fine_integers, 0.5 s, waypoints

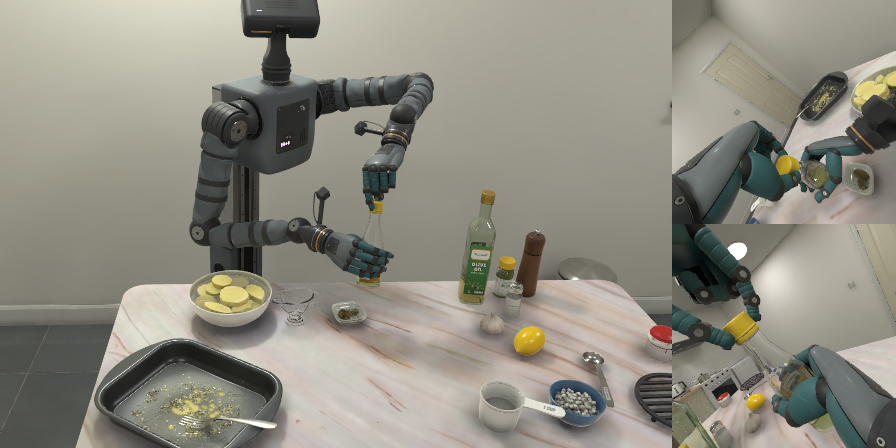R 508 -121 170, 77 58 -26, 64 -70 32, 13, tips 16 31 122, 21 63 125, 5 54 121, -12 64 120, -27 74 109. L 465 -115 281, 25 -25 -94, -10 95 -28, 13, tips 22 -28 124, 15 -66 125, 7 -45 62, -10 -43 56, -22 -42 51. Camera 1194 -1231 889, -54 72 -45, 78 62 6
50829,-12093,16958,-20696,-11181,-17882,1264,1627,3092,12234,2077,6314,12462,478,5398,12054,-1237,6387,11954,-2724,7424,10873,46473,-11487,28135,-2016,28757,-3906,1268,2207,-2806,12422,1488,-6618,12454,673,-4531,6239,-1000,-4304,5584,-2195,-4188,5064

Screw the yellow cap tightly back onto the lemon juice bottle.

50805,-12052,16967,-20717,-11330,-17873,0,1628,5302,11528,2077,5114,12162,483,5294,11936,-1222,6204,11848,-2724,7224,10873,46253,-11579,28172,1703,28518,-3433,0,1430,-6103,11022,2049,-3588,11180,676,-4452,6293,-1012,-4328,5574,-2158,-4189,5056
